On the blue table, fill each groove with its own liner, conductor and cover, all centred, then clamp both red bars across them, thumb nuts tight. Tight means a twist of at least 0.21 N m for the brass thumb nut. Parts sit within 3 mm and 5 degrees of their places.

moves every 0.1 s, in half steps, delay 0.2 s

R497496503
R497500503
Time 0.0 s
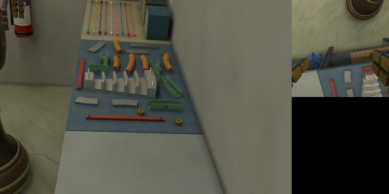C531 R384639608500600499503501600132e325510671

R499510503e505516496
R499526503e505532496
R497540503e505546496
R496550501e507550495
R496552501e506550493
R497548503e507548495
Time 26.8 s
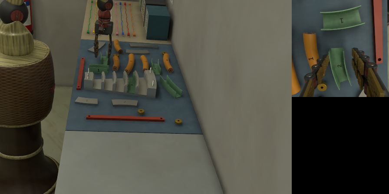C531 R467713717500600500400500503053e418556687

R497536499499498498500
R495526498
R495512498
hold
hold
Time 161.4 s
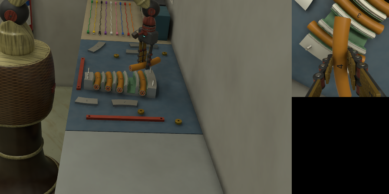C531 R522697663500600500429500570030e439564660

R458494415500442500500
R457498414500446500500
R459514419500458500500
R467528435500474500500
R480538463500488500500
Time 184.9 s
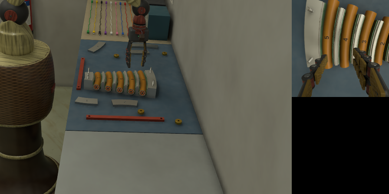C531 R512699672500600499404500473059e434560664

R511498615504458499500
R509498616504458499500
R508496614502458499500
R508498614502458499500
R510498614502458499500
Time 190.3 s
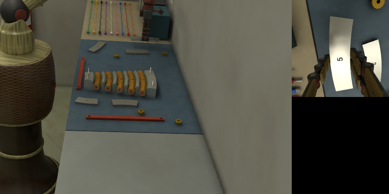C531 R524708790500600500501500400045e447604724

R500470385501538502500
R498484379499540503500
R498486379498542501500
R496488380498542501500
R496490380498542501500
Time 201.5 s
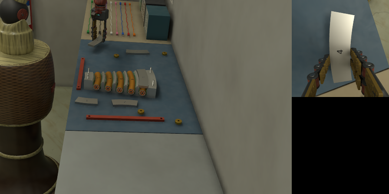C531 R455712775501600500404501529046e412568716

R545436415499484503500
R552460404498482501500
R553480397498480501500
R553490395499480498500
R553494395499480498500
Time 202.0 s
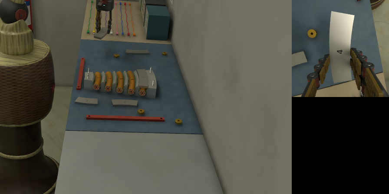C531 R464695759500600501401500515046e410557701

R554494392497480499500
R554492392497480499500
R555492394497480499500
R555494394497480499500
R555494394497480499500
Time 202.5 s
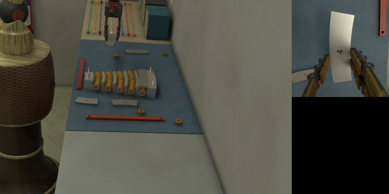C531 R478694733500600501400500498046e414554688

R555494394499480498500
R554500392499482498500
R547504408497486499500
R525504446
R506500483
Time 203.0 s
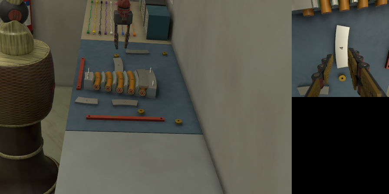C531 R492694706501600501402501480034e420554677

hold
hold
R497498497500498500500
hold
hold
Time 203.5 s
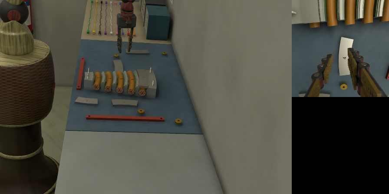C531 R496694700501600500403501478034e422555675

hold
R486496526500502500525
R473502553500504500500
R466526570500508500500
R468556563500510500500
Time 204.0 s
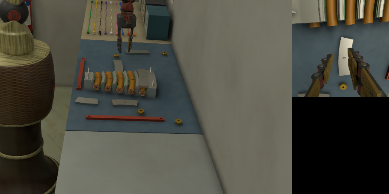C531 R495694701500600500403500477034e422555676

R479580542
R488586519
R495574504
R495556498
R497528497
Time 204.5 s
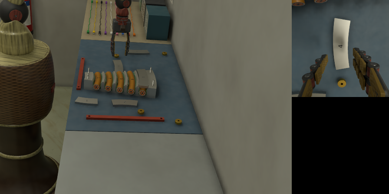C531 R490709715500600499402500482059e427562685

hold
hold
hold
hold
R498516501
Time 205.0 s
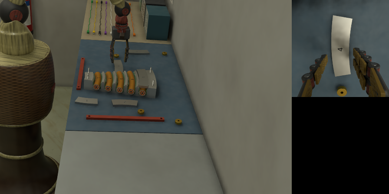C531 R489717715500600500402500482059e430566687

R498532501
R497538499
R500526500500500500500
R497512499
hold
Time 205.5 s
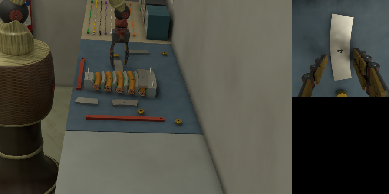C531 R489722715500600500402500482059e433569688

R497496497
R497496497500500500475
hold
hold
hold
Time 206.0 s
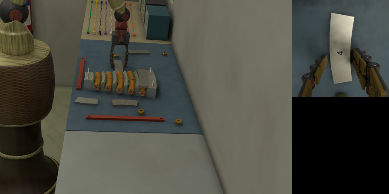C531 R489724715500600500402500482059e434570689

hold
hold
hold
hold
hold
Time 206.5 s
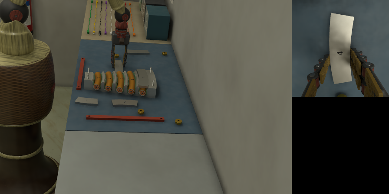C531 R489724715500600500402499482046e434570689

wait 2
R499490498
R499482498
R500472500
R499464498
R497458499
R497460499
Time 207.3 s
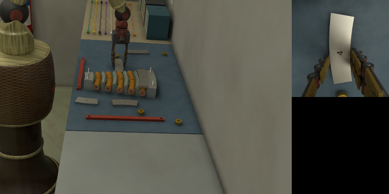C531 R489721716500600500402500482045e432568688

hold
hold
R499494498
hold
hold
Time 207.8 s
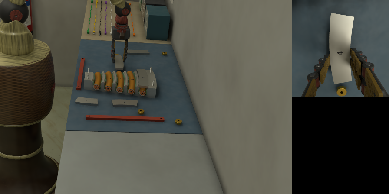C531 R489717716500600500402500482045e430566687

hold
hold
R497490499
hold
hold
hold
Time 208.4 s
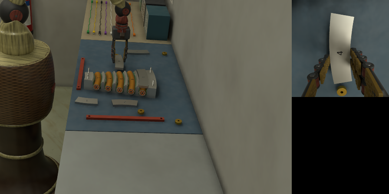C531 R489717716500600500402500482045e430566687

R499480496
R499464496
R500446496
R499438492500498500500
R506426481500494500500
R515418467500492500500
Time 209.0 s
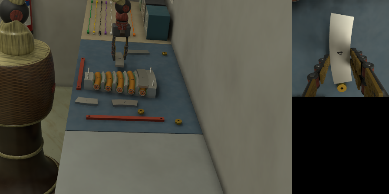C531 R489712715500600500402500482045e428563685

R528424443500492500500
R536442420497492499500
R544468405497490499500
R547488402497492499500
R543506409500494500500
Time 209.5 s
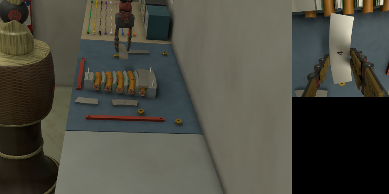C531 R494695704500600500403500476045e422555677

R533518424
R522530449497498499500
R509536473
R500534489
R499526496
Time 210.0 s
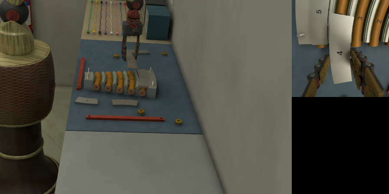C531 R504699684500600500404500472045e429558669

R497512497
hold
hold
hold
hold
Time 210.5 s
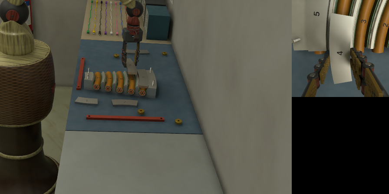C531 R505705683500600499404500471045e432561669

R500508500
R499520503
R498524501
R499514498
R498504494
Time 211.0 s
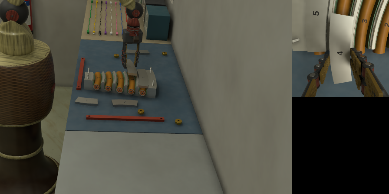C531 R505708683500600499404500471045e434563670

R498500494502502499500
hold
R501496497500500500500
R499496498
R495496498
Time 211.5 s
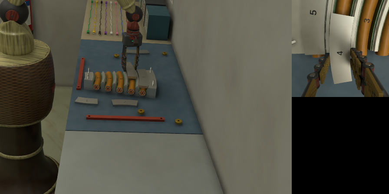C531 R505711683500600500404500472045e435564670

R497494497
R497498499502500499510
R499498498500500500505
hold
hold
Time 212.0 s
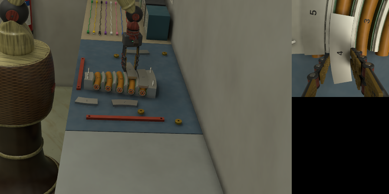C531 R505711683500600500404500472045e436564669

R495498504
R488498526502492499500
R479498553502484499500
R472502568500480500500
R470504573500480500500
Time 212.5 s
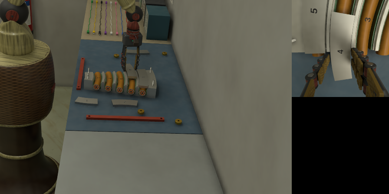C531 R505711685500600500405500470051e435565671

R466502570
R468498563502496499500
R489496540
R513496512
R525496482502504499500
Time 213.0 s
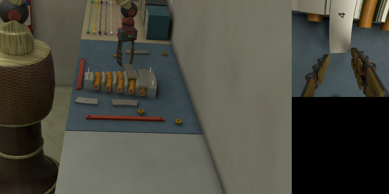C531 R498713703500600500409500459051e432564680

R524498461502506499500
R519496453500510500500
R518496451500510500500
R517496453500512500500
R517496453500512500500
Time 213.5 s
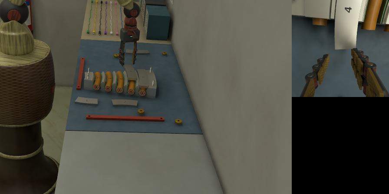C531 R502713700500600500407501462051e435566678

R515496454499510498500
R515498454499510498500
R508496465
R505498479498504501500
R499496496
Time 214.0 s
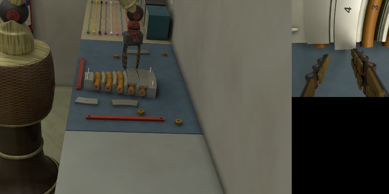C531 R507712688501600501404501473051e437566671

R496494506
R494482507
R493468503
R491460499501498497500
R489466498
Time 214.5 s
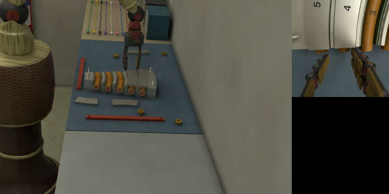C531 R507711687500600500404500474051e436565672

R490480497500498500500
hold
hold
hold
hold
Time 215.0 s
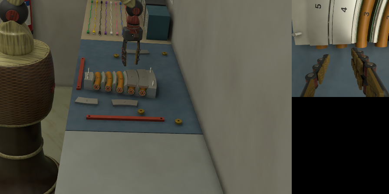C531 R505706687501600500404501472051e433562671

R496472512500508500509
R499454532500518500500
R502456570500538500500
R502478597501556502500
R505492616500568500500
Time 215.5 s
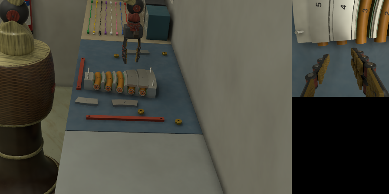C531 R506701690501600500402501478051e431560672

R507496615500572500500
R505496611500576500500
R503496606502576499500
R503496606502576499500
R503496606502576499500
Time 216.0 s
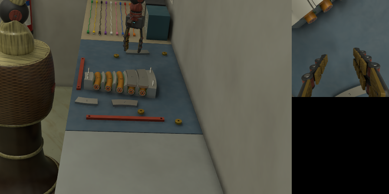C531 R507699718500600499406501535060e432564685

R504496609502576499500
R505500611502576499500
R503512612503572501500
R503526606503566501500
R502550585502552499500
